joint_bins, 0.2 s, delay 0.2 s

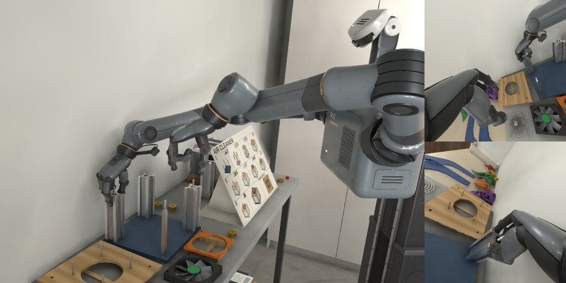R joints 73 35 -70 52 95 -47 -19, 767 -127 151, 0 0 -100, 72 69 0, 11, tips 15 27 123, 25 64 125, 6 45 63, -14 43 57. L joints 121 78 -112 128 76 -51 70, 562 118 352, 0 0 -100, -98 20 0, 31, tips 17 -13 124, 26 -79 125, 6 -43 74, -13 -40 67. Torso joints 752. Base. Camera 614 1025 697, -12 -95 -29, -99 10 6

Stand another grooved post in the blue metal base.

128 128 128 128 128 128 128 0 129 128 128 128 128 128 128 128 128 128 128 128 128 128 128 128 128 128 128 83 128 128 128 128 128 128 128 128 128 128 128 128 128 128 128 128
